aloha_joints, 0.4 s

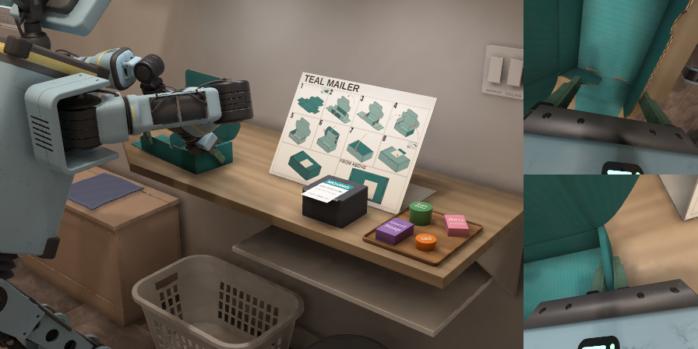R joints 118 28 -111 110 41 -72 100, 574 -111 27, 65 -4 -76, -6 -100 0, 10. L joints 108 27 -83 96 74 -90 -25, 547 101 62, 16 -1 -99, -99 4 -16, 101. Torso joints 403. Base. Camera -672 -1470 738, 67 64 -38, 68 -73 -2
[1.887, 0.471, -1.445, 1.668, 1.293, -1.564, -0.428, 0.92, 2.067, 0.489, -1.944, 1.913, 0.714, -1.265, 1.752, 0.09, 0.403, 0.000, 0.000, 0.000]

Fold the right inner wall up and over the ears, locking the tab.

[1.881, 0.466, -1.446, 1.646, 1.305, -1.564, -0.444, 0.98, 2.063, 0.488, -1.947, 1.913, 0.689, -1.265, 1.762, 0.18, 0.403, 0.000, 0.000, 0.000]
